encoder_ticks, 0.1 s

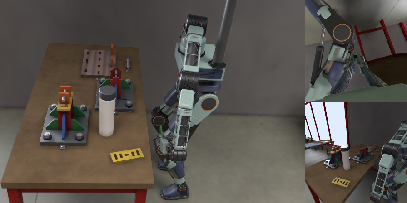R joints -78 107 1 53 -19 85 -5, 161 218 567, 14 -91 -40, 99 14 2, 9. Torso joints 363. Base. Camera 456 1716 1839, -12 -82 -56, -99 8 10
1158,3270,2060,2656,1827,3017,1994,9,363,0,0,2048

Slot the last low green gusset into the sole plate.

1167,3264,2076,2655,1810,3026,2001,0,363,0,0,2048
